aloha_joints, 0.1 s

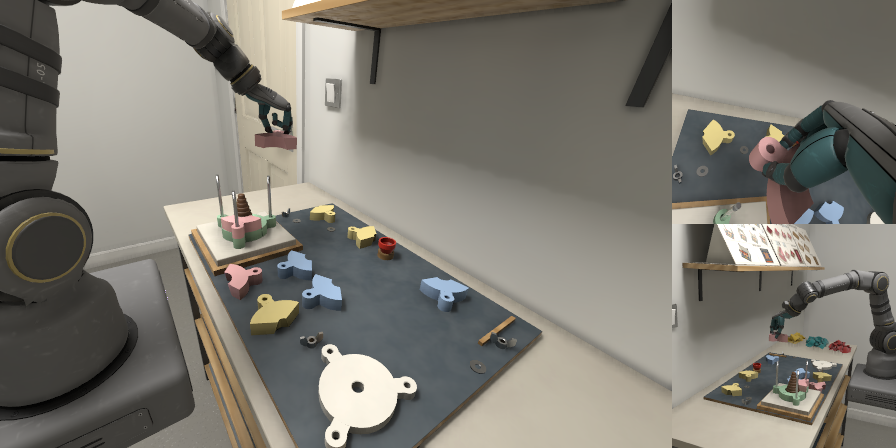R joints -43 14 1 90 -39 59 98, 470 280 279, 14 23 -96, 84 -54 -1, 7, tips 13 26 104, 13 54 105, 6 38 53. Torso joints 571. Base. Camera 169 -379 409, 53 72 -45, 82 -57 5
[-0.752, 0.236, 0.026, 1.576, -0.681, 1.030, 1.710, 0.09, 0.013, 0.026, 0.104, 0.013, 0.054, 0.105, 0.006, 0.038, 0.053, 0.571, 0.000, 0.000, 0.000]

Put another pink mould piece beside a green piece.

[-0.845, 0.354, 0.009, 1.442, -0.706, 1.315, 2.014, 0.00, 0.016, 0.055, 0.091, 0.019, 0.025, 0.091, 0.006, 0.038, 0.053, 0.571, 0.000, 0.000, 0.000]
